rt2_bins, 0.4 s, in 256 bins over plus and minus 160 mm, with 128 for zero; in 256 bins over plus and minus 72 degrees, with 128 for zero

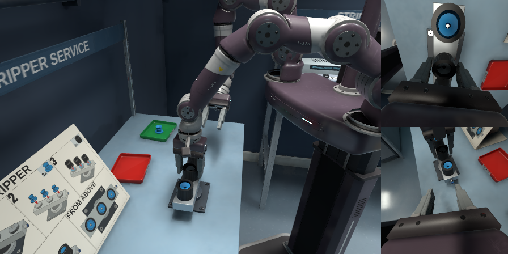R 342 -184 171, 46 58 -67, 78 -62 -1, 52. L 474 -30 106, -1 0 -100, 81 -58 0, 58. Base. Camera 683 602 638, -27 -83 -49, -95 31 0

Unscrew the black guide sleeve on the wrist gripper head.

0 128 128 128 128 128 128 114 128 128 128 128 128 81 205 128 128 128
